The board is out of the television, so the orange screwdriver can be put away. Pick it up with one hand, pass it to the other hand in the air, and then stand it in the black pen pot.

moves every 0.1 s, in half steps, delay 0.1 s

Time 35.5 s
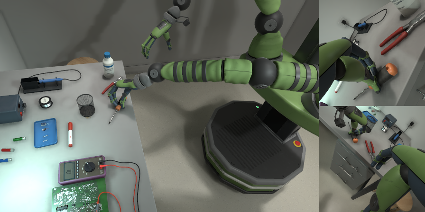C550 R514676487500600500414500450116t515476642i523606644m506607644e593551530 L472703423475594477593517467017t514474647i523441644m506444644e598629403

R450434466466512496500t500511501i500488500m500488500 L504404500527496500500t503480499i498514495
R443428462459514497500t500510500i500488500m500488500 L507398499538496499500t503479499m499507497
R441426461454516497500i500488500m500488500 L507402499546496498500t503478499i498515495
R446430461453516496500t500505500i500488500m500488500 L509408500550494498500t503476498i498515494
R449434463450516497500t500503498i500495500m500495500 L508416502550494498500
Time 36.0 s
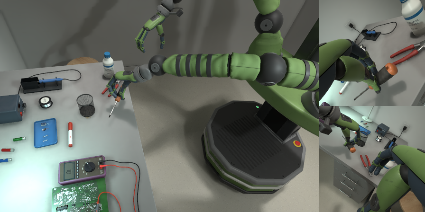C550 R504665480501598479410492457081t515490646i523586644m506587644e593554537 L472688424475596492594522472017t515474647i523441644m506444643e599618395

R453442465450516497500t500509499i500495500m500495500 L510422503550494498500t503474498i498516493m500507497
R456446467450516497500t500508501m500497500 L510430503550494498500
R458450468450516497500t500510502m500497500 L510434503550494498500t503472498i497517493m500508496
R459454466450516497500t500505501i500495499m500497499 L511440505552494499500
R462458465450516497500t500501500i500499500m500499500 L511442505551494501500t503471498i497518493m500509496
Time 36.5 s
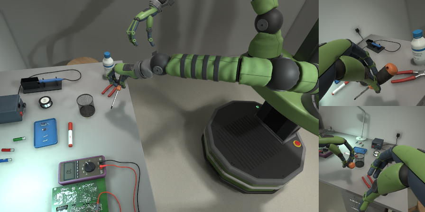C550 R495653472500586449406482471063t515500645i523578644m506578644e590564550 L473674427476594522595528484017t515474647i523441644m506444644e601613382

R464462466450516497500t500501500i500499500m500499500 L512446508551494501500
R466466465450516497500t500502500i500502500m500501500 L512450508550496498500
R470470462448516496500 L512452508550496498500
R471474460451516495500 L512456508550496498500
R473478460451516495500 L513458509550494498500
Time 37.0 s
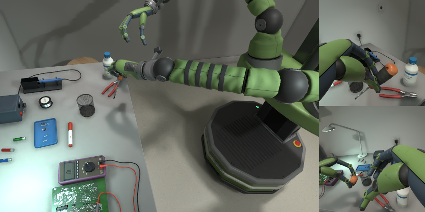C550 R487646463495565424403478487058t515504645i523577643m506577643e584584566 L475663430475582551595530498016t515474647i523441644m507444644e603614371

R476482459453514496500e458694548 L512462511547494499500
R481488459457514496500e461706536 L512468511543494499500
R484496461465512498500e466686519 L510474512536496500500
R489500463472510497500 L509480509530498499500
R495502470482506500500 L509486509521498499500
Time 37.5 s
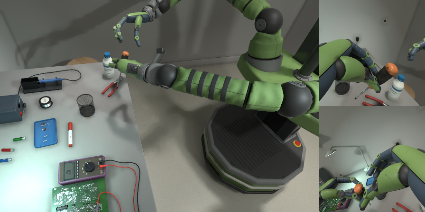C550 R482641455489540409402479503058t515504646i523577643m506578643e577619575 L476656433473564572595528510016t515474647i523441644m507444644e605619363

R497502476 L507490504513498500500
R499500484
L504494502504500500500t504471497
hold
L503496499
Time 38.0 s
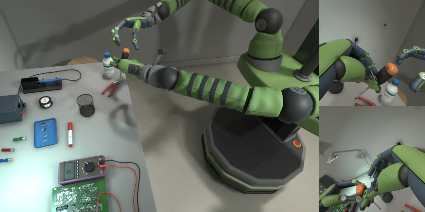C550 R480642450486533407402480507058t515504646i523577643m506578643e574632574 L477654435473557578595527514016t515474647i523441644m507444644e606622360

hold
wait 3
R505496498
hold
hold
R504496500
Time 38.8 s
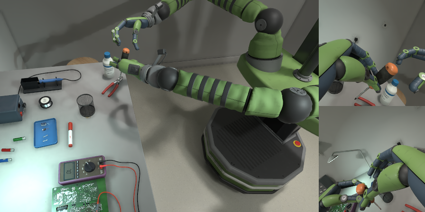C550 R480641450486533407402480507058t515504646i523577643m506578643e574632574 L477653435473556578595526514016t515474647i523441644m507444644e606622360

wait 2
R497506479502500501500t500505500i500496500m500496500
R493514456
R490518444t499505500i500496500m500496500
R492518445502500501500t499505500i500496500m500496500
R495512457t499505500i500496500m500496500
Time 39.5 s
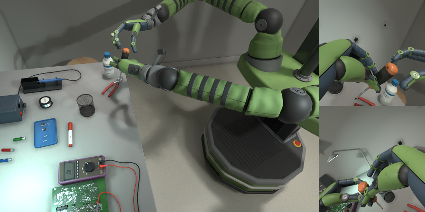C550 R480643446486533407402480507048t515511646i523573643m506574643e571635571 L477654435473556578595526514016t515474647i523441644m507444644e606622360

R497508470t500505500i500496500m500496500
R500504482t500505500i500496500m500496500
Rt500499500i500496500m500496500
Rt500498500i500496500m500496500
Rt500498500i500496500m500496500
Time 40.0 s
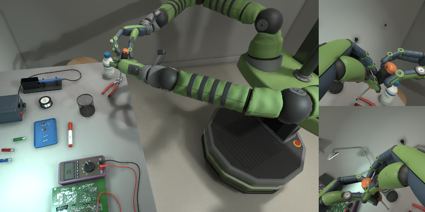C550 R478645440486534407402479507035t515517647i523567643m506567643e567639568 L477654434473556578595526514016t515473647i523441644m507444644e606622360

Ri500496500m500496500
Ri500496500m500496500
Ri500496500m500496500
Ri500496500m500501500
Ri500496500 Lt505471497m499509496
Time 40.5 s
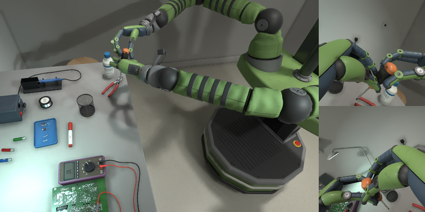C550 R478645440486534407402479507031t515515646i523561643m506562644e567639567 L477654434473556578595526514016t515473647i523441644m507444644e606622360

Ri500501500m500499500
Rt500511501i499495498m500496499
Rt501522501i498489496m500492498
Rt501529499i498483493m500490496
Rt501525499m500489496
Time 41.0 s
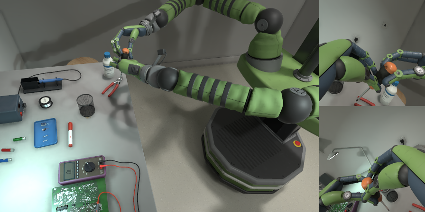C550 R478645440486534407402479507025t515520647i523559643m506562644e567639567 L477654435473556578595526514016t516474647i523441644m506445644e606622360

Rt501524498i497482493m500487495 Lt502478498i498514495m500505497
R502498496 Lt500493500i499505499m500502499
R503498495502500501500 Lt500501500i500499500m500499500
Rt502524499 L506488492t500501500i500499500m500498500
R498498495 L510480480t500501500i500498499m500497500
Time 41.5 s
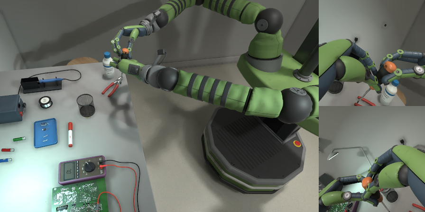C550 R478645440486534407402479507022t515522647i523558643m506562644e567639567 L477654435473556578595526514018t516476647i523440644m506445643e606622360

R486496488499506497500 L520468461t500501500i500498500m500497500
R465496480497512496500 L527456442t500506500i500495500m500493500e524484449
R446494470495522493500 L538448430t500512499i500489499m500487500e535474435
R433494464491532491500e454572432 L546440422t499516498i500487499m500484500
R427496458490538488500e449582416 L550440424t499511499i500491500
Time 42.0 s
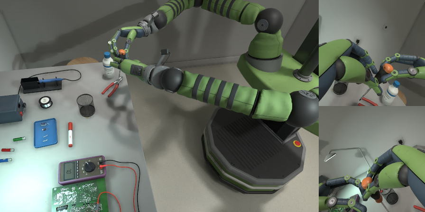C550 R474645437482534408403481512022t514522647i523557643m506562644e564641564 L480648428473556578595527514033t516482647i523433644m506436644e609618353

R424498455488542487500 L551444430i500497500
R424502455488544487500 L547452443
R422506454487546487500 L540462455t500501500
R426508456488544487500e454552387 L531472471
R428510457489540490500 L521482481
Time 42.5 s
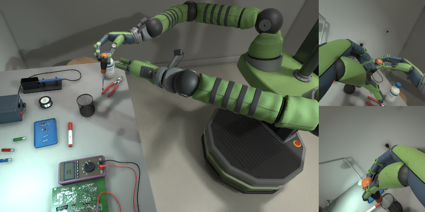C550 R458645430461530413408491538022t514522647i523557643m506562644e554655547 L489638415473556578595527514054t515493646i523424643m506424644e618611341

R436512463491532491500 L513490488
R445512468492526494500
R458508477496518496500t504525499
R473504482497512496500
R487500491
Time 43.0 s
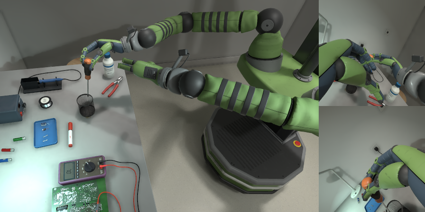C550 R444648423445528421418499557022t514522647i523557643m506562644e547660529 L491636412473556578595526514054t515494646i523424643m506424644e620609339

hold
hold
hold
hold
R503508499504502509500
R501524498507504517500
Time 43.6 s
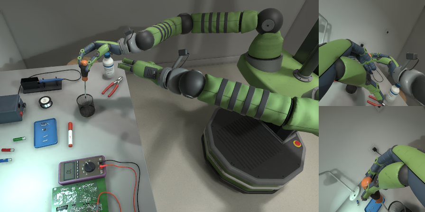C550 R442648422444528422419500559022t516522648i523557643m506561644e546659527 L491636412473556578595526514054t515494646i523424643m506424644e620609339

R501552498505506521500e515560488
R501576498500504518500e523580485
R503594499493504514500e532594485
R505600503488502514500e539602484
R507592504485500512500
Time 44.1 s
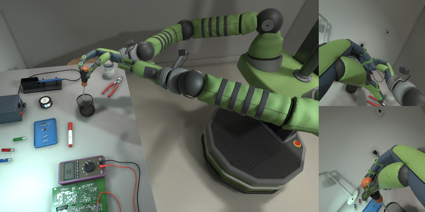C550 R442658422439523424421491561022t516522648i523557643m506561644e549669525 L491636412473556578595526514054t515494646i523424643m506424644e620609339

R508578506485500512500e536576491
R508560506487500509500e527550496
R509544505489500508500e518530500
R507530504e510514503
R504518504496500504500t502524498i498484493m499488495e503504504
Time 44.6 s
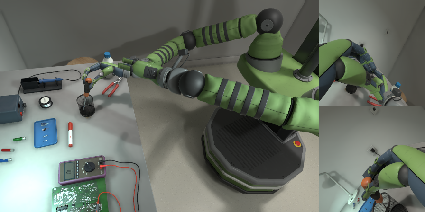C550 R443673423437512423422491562022t516522648i523557643m506561644e556683524 L491636412473556578595526514054t515494646i523424643m506424644e620609339

R503508504e499498502
Re498498499
hold
hold
Rt501518500i498488496m500491497
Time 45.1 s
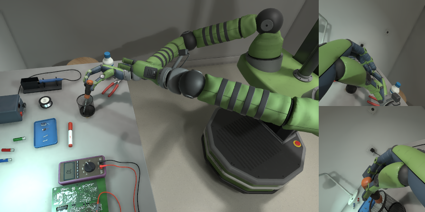C550 R443675424437509423422491562022t515522647i524557643m506561644e556683525 L491636412473556578595526514054t515494646i523424643m506424644e620609339

Rt500506500i499496499m500497499
Rt500499500i500501500m500501500
Rt500498500
Rt500498500i500501499m500501499
Rt500498500i500502499m500502499
Rt500495500i500507500m500506500
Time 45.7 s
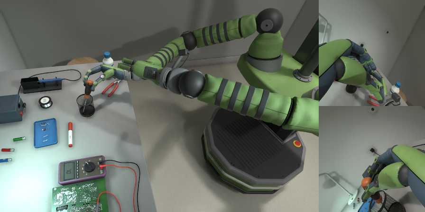C550 R443675424437509423422491562027t515519647i524559644m506563644e556683525 L491636412473556578595526514054t515494646i523424643m506424644e620609339

Rt500487499i499515500m500510500
Rt500484498i499517500m500514500
Rt500487498i499513500m500511499
Rt500494499m500507500
hold
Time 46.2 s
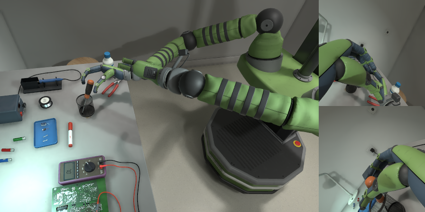C550 R443675424437509423422491562060t515503645i523578644m506578644e556683525 L491636412473556578595526514054t515494646i523424643m506424644e620609339

hold
R510496507e499494511
R520494519e502486528
R533488537e504476554
R544480551e512476569
R553468563
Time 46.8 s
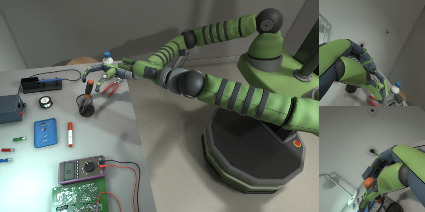C550 R445675426437509423422491562063t515502645i523580644m506581644e557682528 L491636412473556578595526514054t515494646i523424643m506424644e620609339

R560458568
R557446565500500500500
R550442557
R540444545
R530452533
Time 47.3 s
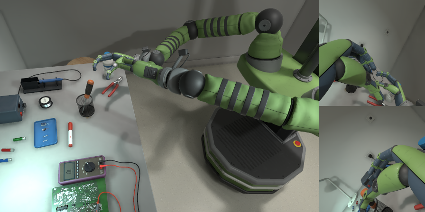C550 R455668438437509423423491563064t515502645i523580644m506581644e561677544 L491636412473556578595526514054t515494646i523424643m506424644e620609339

R520464523
R513474513e506492514
R508484506
hold
hold
